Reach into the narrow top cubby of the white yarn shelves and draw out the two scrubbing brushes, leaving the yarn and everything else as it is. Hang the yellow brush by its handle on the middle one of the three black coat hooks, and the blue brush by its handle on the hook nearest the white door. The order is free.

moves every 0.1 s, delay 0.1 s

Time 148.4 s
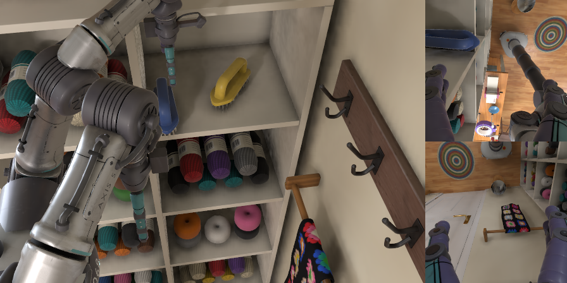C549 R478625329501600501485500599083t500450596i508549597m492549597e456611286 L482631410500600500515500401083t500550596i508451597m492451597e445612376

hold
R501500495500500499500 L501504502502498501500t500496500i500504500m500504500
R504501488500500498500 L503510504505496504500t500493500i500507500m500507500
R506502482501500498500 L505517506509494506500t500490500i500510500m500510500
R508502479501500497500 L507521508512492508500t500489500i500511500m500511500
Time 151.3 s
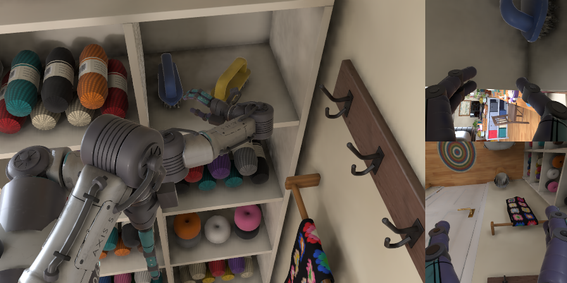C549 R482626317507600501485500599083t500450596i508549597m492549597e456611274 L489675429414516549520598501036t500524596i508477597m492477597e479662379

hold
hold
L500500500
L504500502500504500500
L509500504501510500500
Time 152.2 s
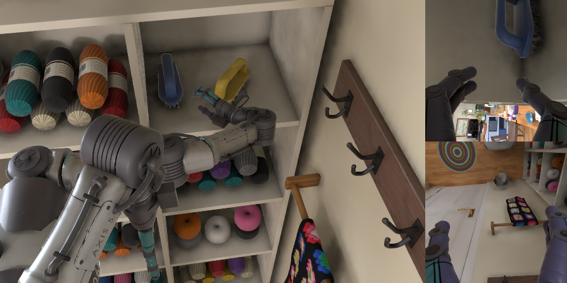C549 R482626317507600501485500599083t500450596i508549597m492549597e456611274 L495675431426515565520598500036t500524596i508477597m492477597e479662376

L523499510501519500500
L524499511501519500500
L526499511501520500500
L526499511501520500500
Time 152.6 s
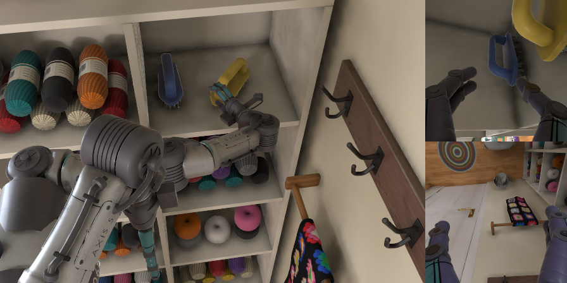C549 R482626317507600501485500599083t500450596i508549597m492549597e456611274 L507675436450515585520598495036t500524596i508477597m492477597e479663374

L525499512501519500500
L522500513501518500500
L515501512501515500500
L509501508501512500500
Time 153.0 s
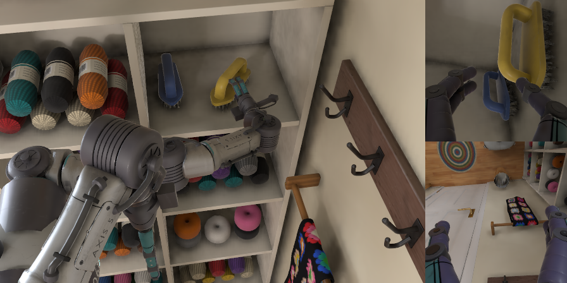C549 R482626317507600501485500599083t500450596i508549597m492549597e456611274 L517675442475513596518598491036t500524596i508477597m492477597e479663374

hold
L501500501500502500500
hold
hold
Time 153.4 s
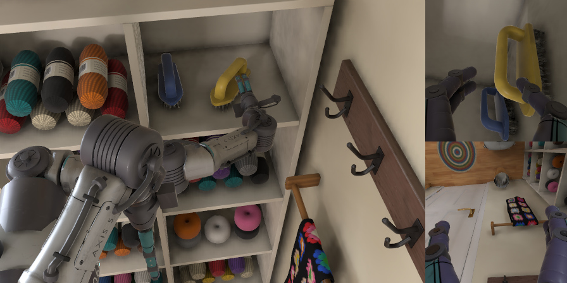C549 R482626317507600501485500599083t500450596i508549597m492549597e456611274 L519675443482513598517598490036t500524596i508477597m492477597e479662373

L492504509
L486508519
L485509525
L488508528
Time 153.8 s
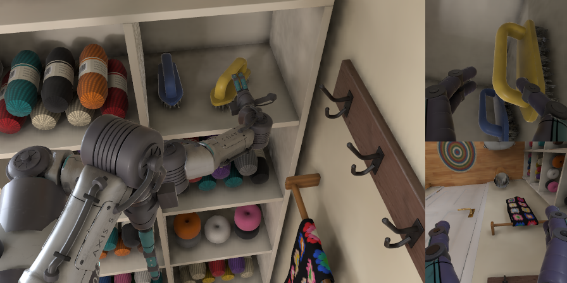C549 R482626317507600501485500599083t500450596i508549597m492549597e456611274 L516677447482513598517598490036t500524596i508477597m492477597e479663373

L492505526
L495503522
L497501512
L499500504
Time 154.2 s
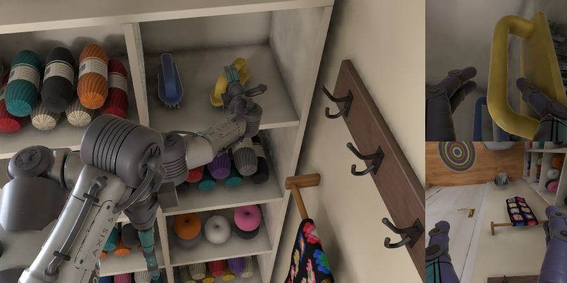C549 R482626317507600501485500599083t500450596i508549597m492549597e456611274 L513680459482513598517598490036t500524596i508477597m492477597e479665381

hold
hold
Lt500498500i500502500m500502500
Lt500495500i500505500m500505500
Lt500495500
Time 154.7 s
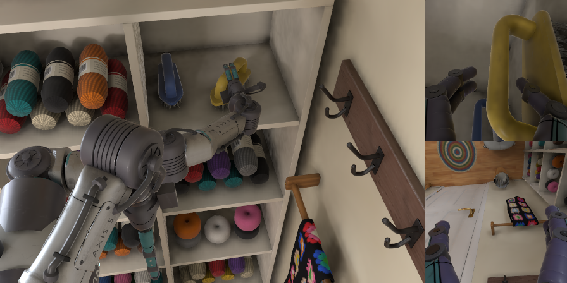C549 R482626317507600501485500599083t500450596i508549597m492549597e456611274 L512679459482513598517598490036t500524596i508477597m492477597e479665381

Lt500495500i500506500m500506500
Lt500495500i500506500m500506500
Lt500494500i500506500m500506500
Lt500494500i500506500m500506500
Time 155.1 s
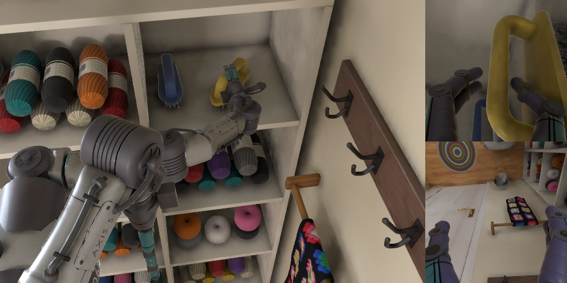C549 R482626317507600501485500599083t500450596i508549597m492549597e456611274 L512679459482513598517598490022t500517596i508484597m492484597e479665381

Lt500494500i500506500m500506500
Lt500500499i500506500m500506500
Li500506499m500501499
Li500506499m500501499
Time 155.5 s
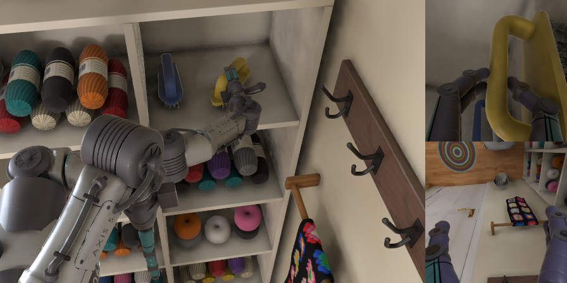C549 R482626317507600501485500599083t500450596i508549597m492549597e456611274 L513680459482513598517598490015t500515597i508490597m492488598e479665381

Lt500491497i500504498m500507497
Lt500478491i500513494m500516494
Lt500474487i500517491m500520491
L500498499i500517491
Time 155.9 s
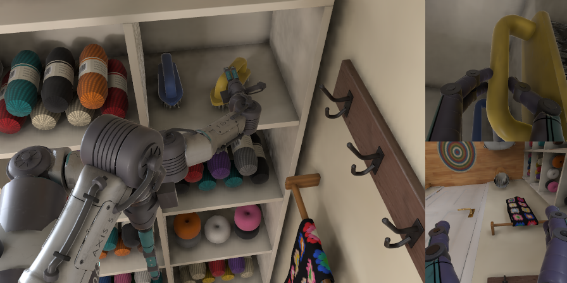C549 R482626317507600501485500599083t500450596i508549597m492549597e456611274 L512680459482513598517598490012t500514596i508492597m492490597e479665381

L500493498m500520490
L500487496i500518490m500521489
L500485496t500476486
L499486497t500475485i500520489m500522488
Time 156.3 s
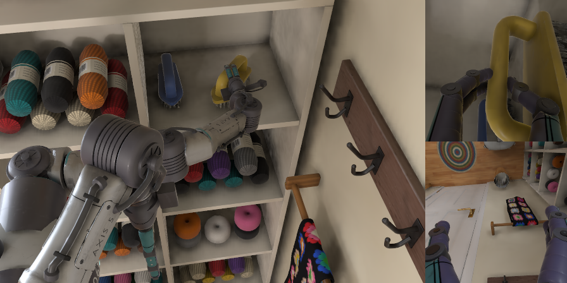C549 R482626317507600501485500599083t500450596i508549597m492549597e456611274 L513676458482513598517598490011t500513596i508492597m492490597e479663380

L499491498t500472482i500522487m500524486
Lt500471479i500523485m500526484
hold
hold
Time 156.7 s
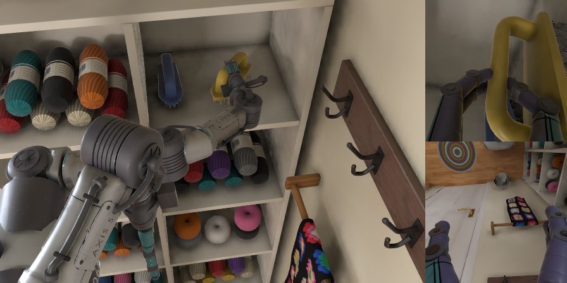C549 R482626317507600501485500599083t500450596i508549597m492549597e456611274 L513673458482513598517598490011t500513595i508492597m492490597e479661379

L499498498499504498500
L499497495497508494500
L498495492495511492500
L497494490493513490500
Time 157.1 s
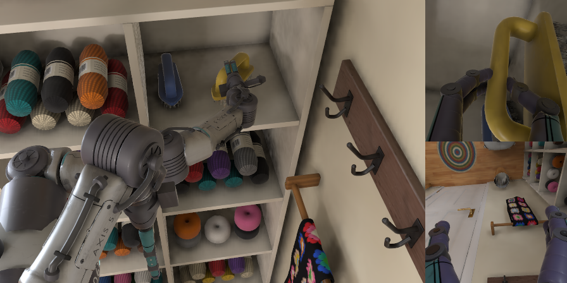C549 R482626317507600501485500599083t500450596i508549597m492549597e456611274 L513672456493517598522596484010t500512595i508492597m492490597e479657373

L497494490493514489500
L497494490493515489500
L497494489494515489500
L497494488494514489500
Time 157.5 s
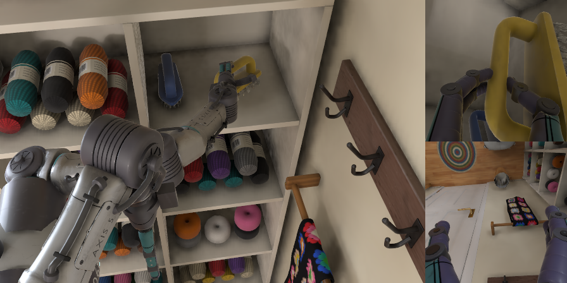C549 R482626317507600501485500599083t500450596i508549597m492549597e456611274 L512670452515526596531590471010t500512595i508492597m492490597e477650366

L497494487494514489500t500472481i500524485m500527483
L498494487493514488500
L498494486494514488500e487475496
L498494485495514488500e486475499
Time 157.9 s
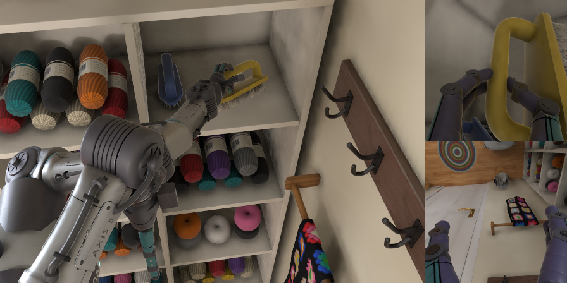C549 R482626317507600501485500599083t500450596i508549597m492549597e456611274 L511668447538530587538581455010t500512595i508492597m492490597e473641361

L498493485495514488500e485475501
L499494484494514488500e484474505
L499494482494514488500e482473509
L499494481495514487500e480474513
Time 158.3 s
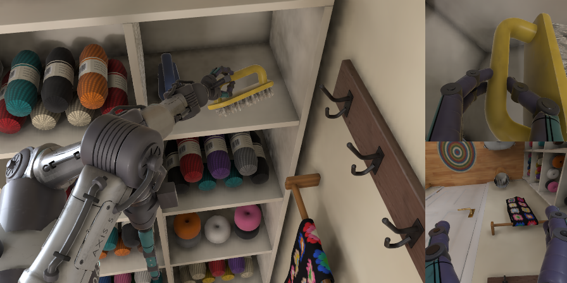C549 R482626317507600501485500599083t500450596i508549597m492549597e456611274 L511666440560527575541570441010t500512595i508492597m492490597e467631361

L499494481495513487500e479476517
L500494481495513487500e479479519
L501494479495513487500e483484516
L502494478495513486500e487490512
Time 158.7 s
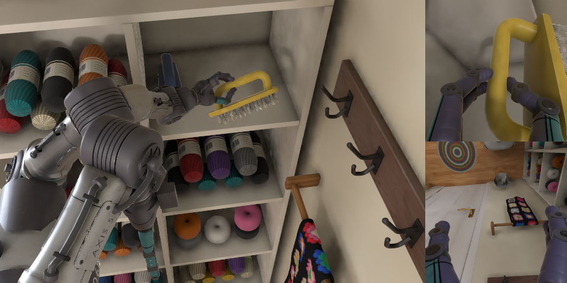C549 R482626317507600501485500599083t500450596i508549597m492549597e456611274 L511663431578519560541557429010t500512595i508492597m492490597e458620367

L503494477495513486500e491493509
L504494476495513486500e494496508
L504495476495513486500e497498507
L505495475495512486500e500500507
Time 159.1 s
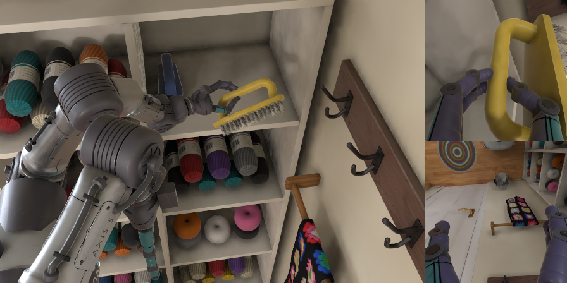C549 R482626317507600501485500599083t500450596i508549597m492549597e456611274 L513661421590505543536544418010t500512595i508492597m492490597e454617372

L506494474496512486500e502501506
L508494473496512486500e504503505
L509495472495512485500m500527482e507505504
L511495471495512485500e509507502
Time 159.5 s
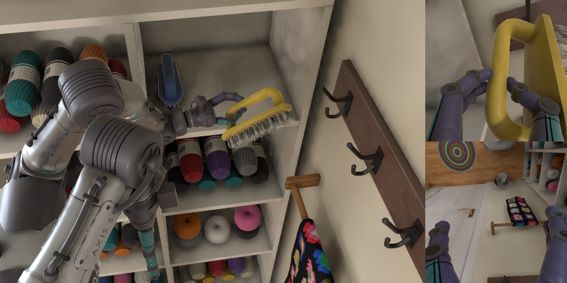C549 R482626317507600501485500599083t500450596i508549597m492549597e456611274 L516658410596488526529532410010t500512595i508492597m492490597e454617374

L513495470495511485500
L515495469495511485500
L517495469496511485500
L520495468496510484500
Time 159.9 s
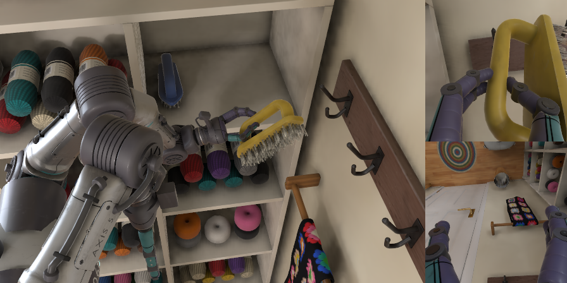C549 R482626317507600501485500599083t500450596i508549597m492549597e456611274 L523656395593466510517518403010t500512595i508492597m492490597e460622374

L523495467495510484500
L526495466495510484500
L529495466495510484500
L531496466495509485500e519527489
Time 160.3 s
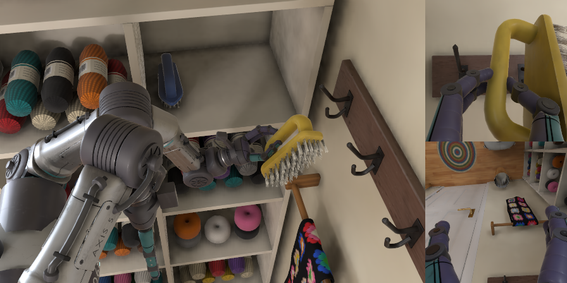C549 R482626317507600501485500599083t500450596i508549597m492549597e456611274 L534653380583445500506509401010t500512595i508492597m492490597e468631373

L528496472495507488500
L522497479496506491500t500472482m500528481
L512498489498503495500
L503499496500501498500
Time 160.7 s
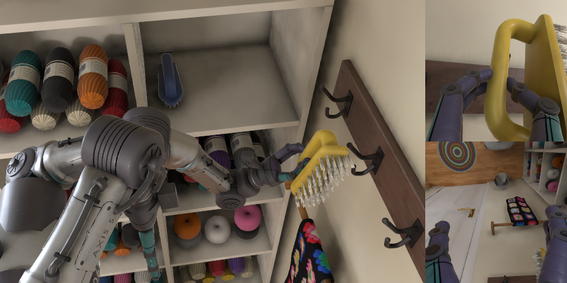C549 R482626317507600501485500599083t500450596i508549597m492549597e456611274 L544652371575434497499503400010t500512595i508492597m492490597e473639370

hold
hold
hold
hold
L511499504498499502500
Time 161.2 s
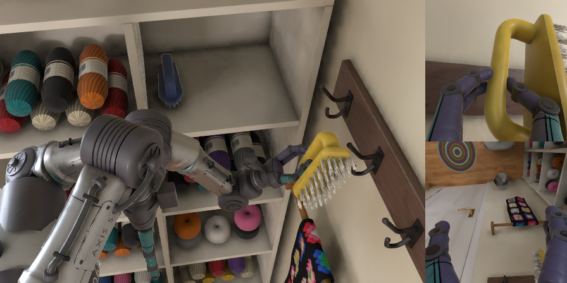C549 R482626317507600501485500599083t500450596i508549597m492549597e456611274 L544652371575433497499503400010t500512595i508492597m492490597e473640370

L523500507497497505500
L528503507497497505500
L527507505499498504500
L521511505501500503500
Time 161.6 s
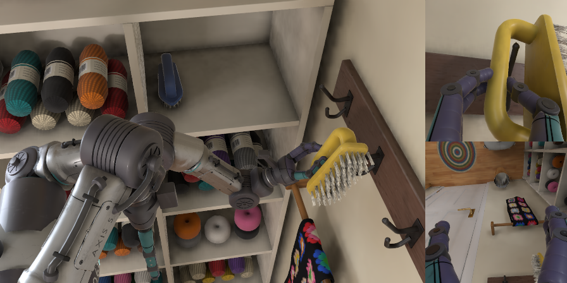C549 R482626317507600501485500599083t500450596i508549597m492549597e456611274 L552653373578437501501500400010t500512595i508492597m492490597e475644371

L515514504502500502500
L509515504503501501500
L506513505505501500500
L504510504505501499500
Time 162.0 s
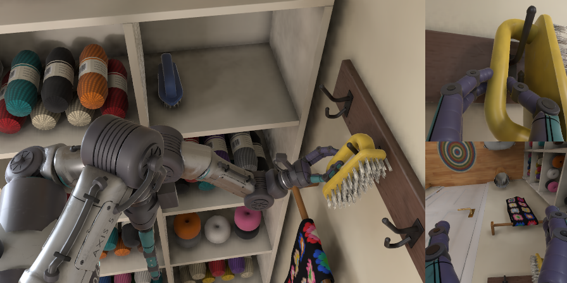C549 R482626317507600501485500599083t500450596i508549597m492549597e456611274 L559659375580440499501503400010t500512595i508492597m492490597e478654373

L503508503504501499500
L502505502503501500500
hold
Lt500473483m500528480
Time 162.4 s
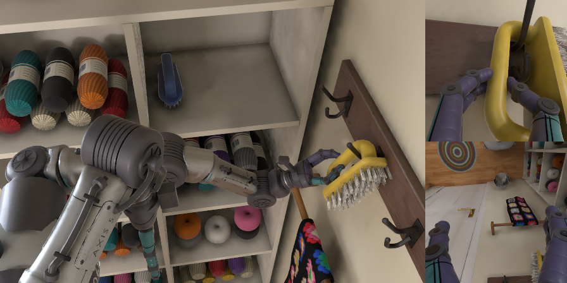C549 R482626317507600501485500599083t500450596i508549597m492549597e456611274 L561662376579439494500510400010t500512595i508492597m492490597e479659374

hold
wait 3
L498499500
hold
hold
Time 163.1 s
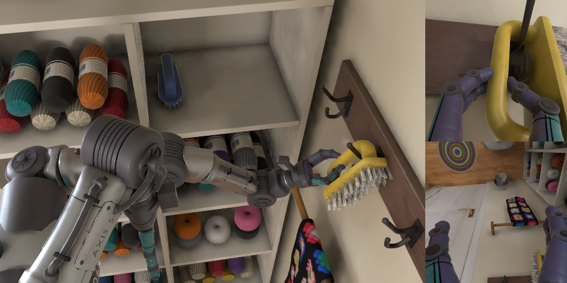C549 R482626317507600501485500599083t500450596i508549597m492549597e456611274 L560662376579440494500510400010t500513595i508493597m492490597e479659374

hold
Lt500484493i500513494m500516492
L499500500t500501500i500501500m500501500
Li500499500m500499500
hold
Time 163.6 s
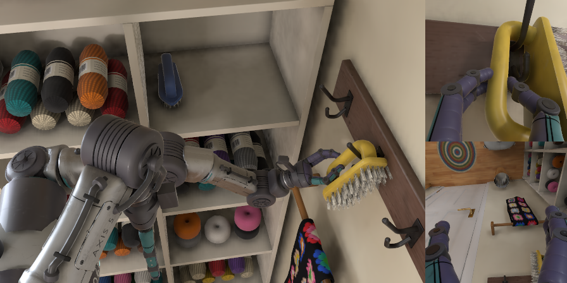C549 R482626317507600501485500599083t500450596i508549597m492549597e456611274 L560662376579440494500510400012t500514596i508492597m492489597e479659374

Lt500500499i500499500
Li500499500m500500499
Lt500504500i500495500m500496500
Lt500508500i500489499m500491499
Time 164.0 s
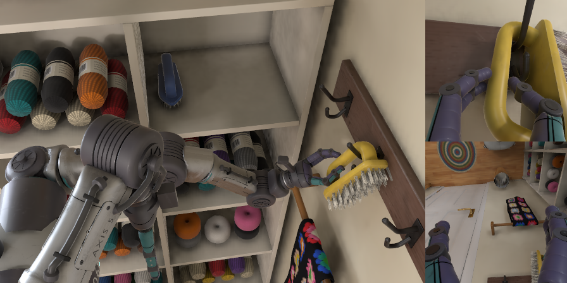C549 R482626317507600501485500599083t500450596i508549597m492549597e456611274 L560662376579440494500510400016t500516595i508490597m492487597e479659374

Lt500508501i500490500m500490500
Lt500504501m500494500
Lm500498500
Lt500498500
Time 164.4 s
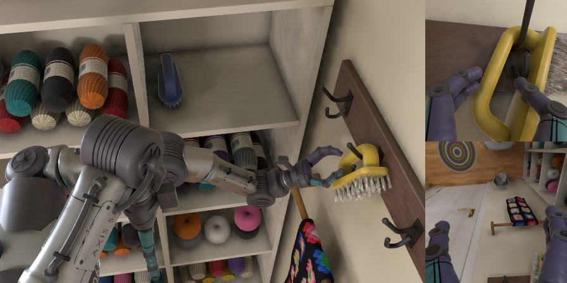C549 R482626317507600501485500599083t500450596i508549597m492549597e456611274 L560662376579440494500510400032t500523596i508481597m492479597e479659374

L500500501m500501500
L500500502
L500499502
L499499502
L495502502
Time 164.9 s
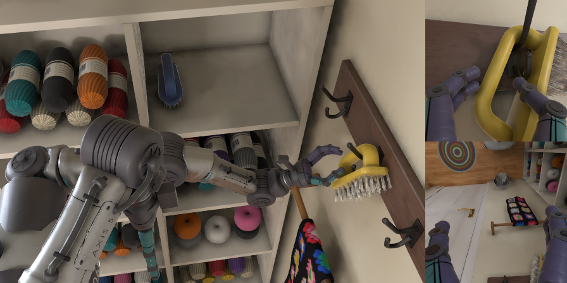C549 R482626317507600501485500599083t500450596i508549597m492549597e456611274 L560662377579440494500510400031t500521596i508480597m492480597e479659375

L488508502
L480514502
L474519502
L473520502
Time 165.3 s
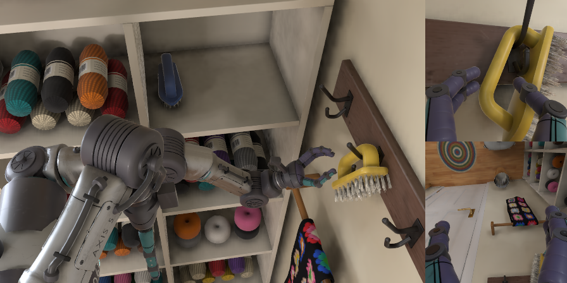C549 R482626317507600501485500599083t500450596i508549597m492549597e456611274 L556666378579440494500510400030t500521596i508480597m492480597e479656375

L477517501
L484511501
hold
hold
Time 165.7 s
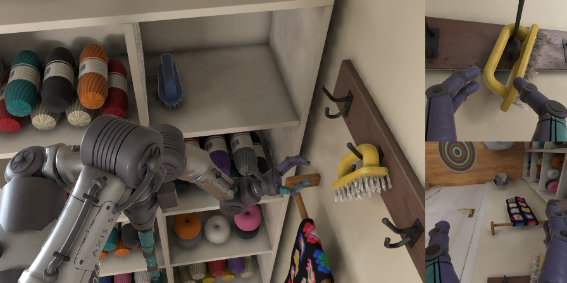C549 R482626317507600501485500599083t500450596i508549597m492549597e456611274 L546673378579440494500510400030t500521596i508480597m492480597e478655375

L500500500
hold
L498499502500498501500t500503500i500497500m500497500
L494499507500494504500
L490498513501490506500i500497500e497485498
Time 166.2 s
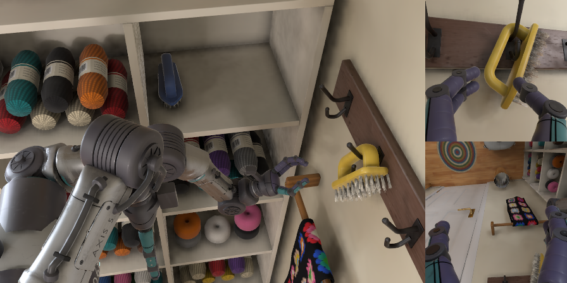C549 R482626317507600501485500599083t500450596i508549597m492549597e456611274 L546673379580440495501510400031t500522596i508480597m492479597e478654375

L487498518501487508500t500501500
L485497519501485510500
L485497520501484510500
L485497520501485510500
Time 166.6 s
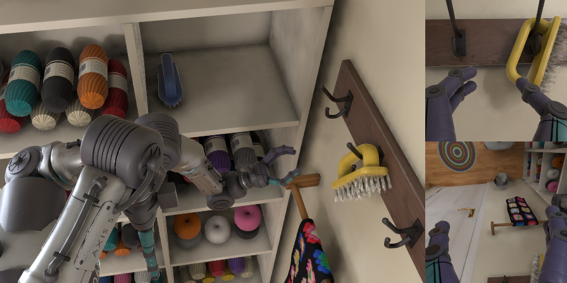C549 R482626317507600501485500599083t500450596i508549597m492549597e456611274 L541672386586450509517512402036t500524596i508477597m492477597e476646375

L485498520501485510500
L485498519501485511500
L486498519500485511500
L486498519500484510500
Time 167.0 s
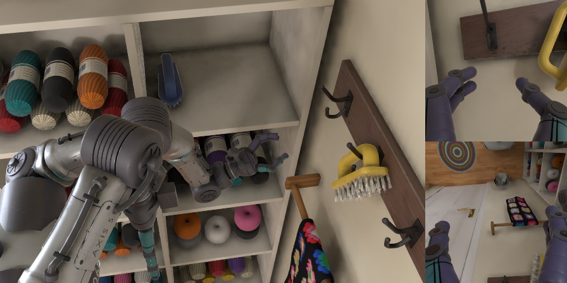C549 R482626317507600501485500599083t500450596i508549597m492549597e456611274 L535672395589463528536518409036t500524596i508477597m492477597e472638376

L486498518501484510500
L486498518501485511500
L487498518500485511500
L487498518500485511500
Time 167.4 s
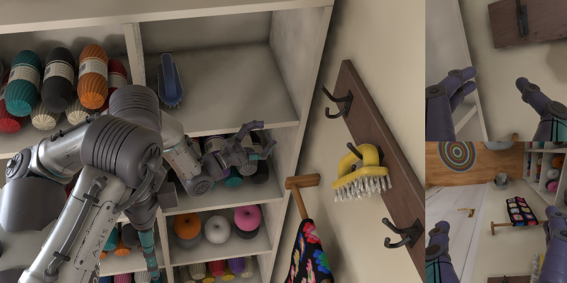C549 R482626317507600501485500599083t500450596i508549597m492549597e456611274 L529671403585476548553525419036t500524596i508477597m492477597e468631376

L487498518500485511500e492489495
L487498518500485511500
L488499517500485511500
L488499517500485511500
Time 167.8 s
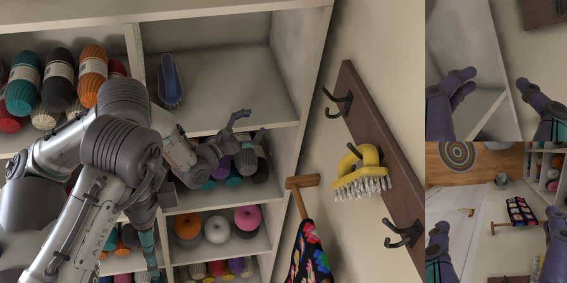C549 R482626317507600501485500599083t500450596i508549597m492549597e456611274 L523671411575489565564535432036t500524596i508477597m492477597e465627375

L488499517499485511500
L487499517499485511500
L488499516499485512500
L488499516500485512500
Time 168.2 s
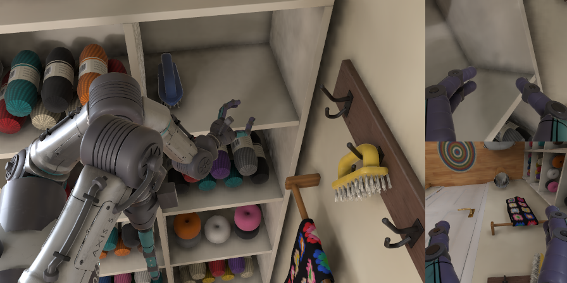C549 R482626317507600501485500599083t500450596i508549597m492549597e456611274 L517671419559501580571546447036t500524596i508477597m492477597e462624374

L488499516500485511500
L488500516499485511500
L488500516498486512500
L488500516498486512500
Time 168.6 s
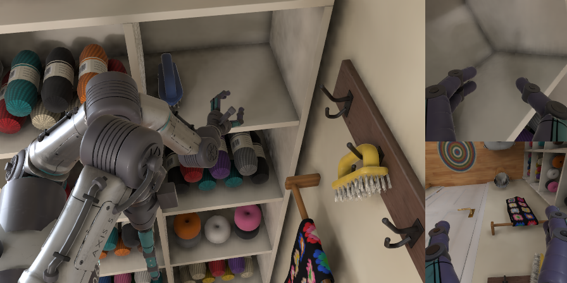C549 R482626317507600501485500599083t500450596i508549597m492549597e456611274 L512671426539510591573558462036t500524596i508477597m492477597e462623374

L489500515499485511500
L489501515499485512500
L489501514498486512500
L489501514498486512500
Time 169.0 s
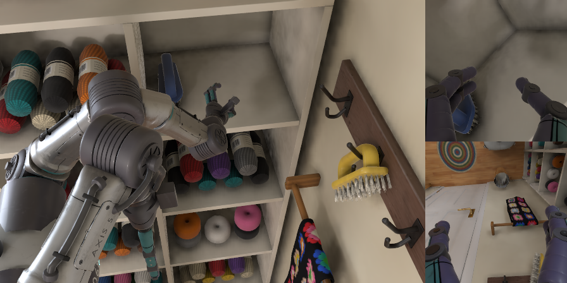C549 R482626317507600501485500599083t500450596i508549597m492549597e456611274 L506671433514518597567571477036t500524596i508477597m492477597e463625378

L488501514498486512500
L488501514498486512500
L489502513498485511500
L489502513498485511500
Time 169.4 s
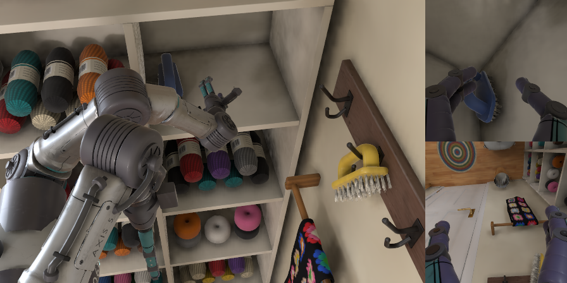C549 R482626317507600501485500599083t500450596i508549597m492549597e456611274 L502672438493522597559580486036t500524596i508477597m492477597e464627381

L489502513498486512500
L489502513497486512500
L489502512497486511500
L489503512497486511500
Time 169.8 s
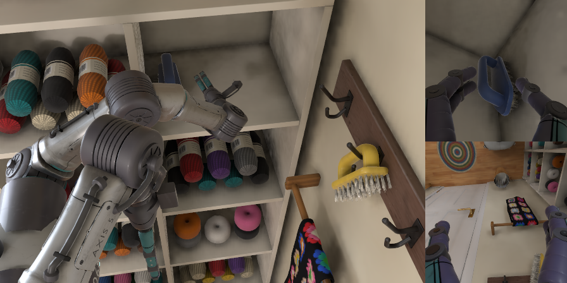C549 R482626317507600501485500599083t500450596i508549597m492549597e456611274 L497673444469522592546589495036t500524596i508477597m492477597e467633386

L489503512497486512500
L489503511497486512500
L489503511497486511500
L490503510497487510500
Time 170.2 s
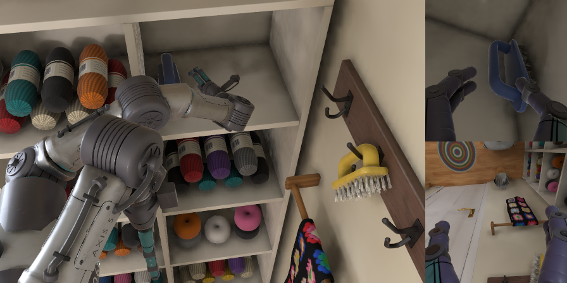C549 R482626317507600501485500599083t500450596i508549597m492549597e456611274 L491674449444518581529596499036t500524596i508477597m492477597e471643393

L492503507498490508500
L494502504499494505500
hold
L499500500500499501500
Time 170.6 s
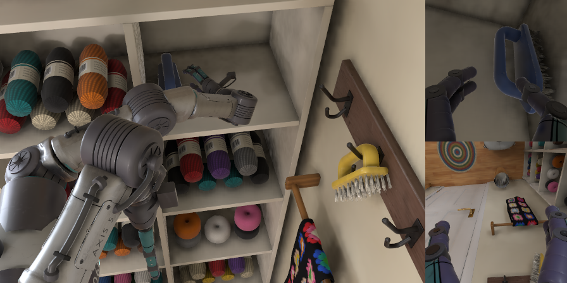C549 R482626317507600501485500599083t500450596i508549597m492549597e456611274 L488675452433514573520598499036t500524596i508477597m492477597e472648395

hold
hold
hold
hold
hold
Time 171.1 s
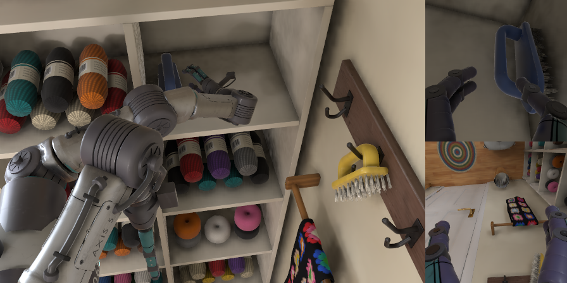C549 R482626317507600501485500599083t500450596i508549597m492549597e456611274 L488675452433514573519598499036t500524596i508477597m492477597e472649396

L500499500
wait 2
L490504506500497500500
L480508513500493500500
L475509518500490500500
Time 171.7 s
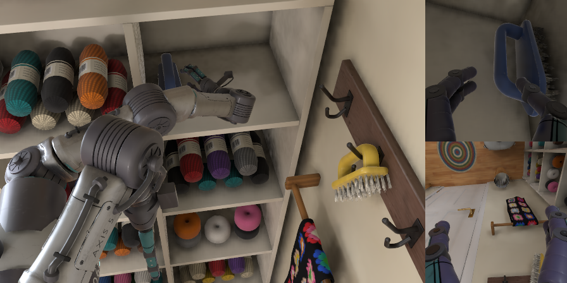C549 R482626317507600501485500599083t500450596i508549597m492549597e456611274 L486676454430514571519598500036t500524596i508477597m492477597e471649396

L475508519500489500500
L479506517500491500500
L485503514500493500500
L492501507500495500500
